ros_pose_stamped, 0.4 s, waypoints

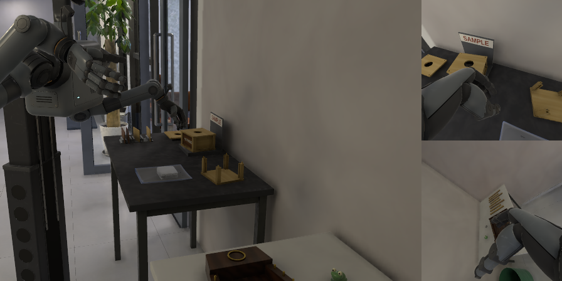R 410 -372 1351, 86 44 -27, 31 -86 -40, 96, tips 17 -13 122, 29 106 123, 6 107 125, -18 107 121. L 341 499 1008, 40 -43 -81, -38 -88 28, 22, tips 17 -27 124, 25 -66 124, 6 -66 124, -14 -67 121. Base. Camera 818 -1359 1460, -17 95 -26, 98 18 2
right_pose: {position: {x: 0.4098, y: -0.3717, z: 1.3506}, orientation: {x: -0.796, y: -0.017, z: -0.545, w: 0.264}}
right_gripper: {position: 0.0960}
right_thumb: {thumb_x: 0.0168, thumb_y: -0.0127, thumb_z: 0.1219}
right_index: {index_x: 0.0291, index_y: 0.1060, index_z: 0.1235}
right_middle: {middle_x: 0.0056, middle_y: 0.1070, middle_z: 0.1246}
right_ring: {ring_x: -0.0180, ring_y: 0.1068, ring_z: 0.1211}
left_pose: {position: {x: 0.3413, y: 0.4988, z: 1.0080}, orientation: {x: 0.938, y: -0.155, z: 0.245, w: 0.189}}
left_gripper: {position: 0.0219}
left_thumb: {thumb_x: 0.0170, thumb_y: -0.0274, thumb_z: 0.1237}
left_index: {index_x: 0.0253, index_y: -0.0660, index_z: 0.1242}
left_middle: {middle_x: 0.0056, middle_y: -0.0656, middle_z: 0.1244}
left_ring: {ring_x: -0.0143, ring_y: -0.0666, ring_z: 0.1211}
base: {forward: 0.0000, left: 0.0000, turn_left: 0.000}

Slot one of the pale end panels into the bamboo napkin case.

right_pose: {position: {x: 0.4089, y: -0.3723, z: 1.3507}, orientation: {x: -0.796, y: -0.017, z: -0.545, w: 0.263}}
left_pose: {position: {x: 0.1504, y: 0.5751, z: 1.0291}, orientation: {x: 0.959, y: -0.175, z: 0.082, w: 0.207}}
left_thumb: {thumb_x: 0.0169, thumb_y: -0.0273, thumb_z: 0.1233}
left_index: {index_x: 0.0257, index_y: -0.0661, index_z: 0.1242}
left_middle: {middle_x: 0.0056, middle_y: -0.0658, middle_z: 0.1245}
left_ring: {ring_x: -0.0147, ring_y: -0.0665, ring_z: 0.1212}
